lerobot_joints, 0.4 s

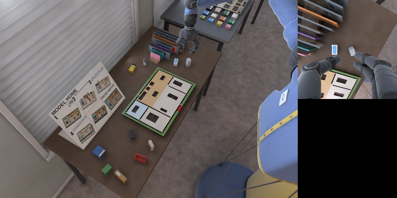R joints 84 79 -95 106 -82 -3 -66, 581 -628 145, -5 0 -100, -100 -4 5, 40, tips 0 -32 176, 15 31 178, -15 30 178. Torso joints 803. Base. Camera 526 591 1285, 14 -55 -82, -97 -26 1
{"j1.pos": 83.8, "j2.pos": 79.4, "j3.pos": -95.3, "j4.pos": 105.7, "j5.pos": -81.8, "j6.pos": -3.4, "j7.pos": -66.1, "grip.pos": 26, "thumb_x.pos": 0.0, "thumb_y.pos": -32.1, "thumb_z.pos": 176.3, "index_x.pos": 15.2, "index_y.pos": 30.5, "index_z.pos": 178.0, "middle_x.pos": -15.2, "middle_y.pos": 30.4, "middle_z.pos": 178.2, "t1.pos": 803.1, "forward.pos": 0.0, "left.pos": 0.0, "turn_left.pos": 0.0}

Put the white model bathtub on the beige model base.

{"j1.pos": 80.9, "j2.pos": 72.9, "j3.pos": -96.7, "j4.pos": 98.2, "j5.pos": -77.5, "j6.pos": -4.3, "j7.pos": -67.2, "grip.pos": 27, "thumb_x.pos": 0.0, "thumb_y.pos": -32.4, "thumb_z.pos": 176.4, "index_x.pos": 15.2, "index_y.pos": 30.1, "index_z.pos": 177.7, "middle_x.pos": -15.2, "middle_y.pos": 30.1, "middle_z.pos": 177.7, "t1.pos": 802.7, "forward.pos": -0.1, "left.pos": 0.1, "turn_left.pos": 0.0}
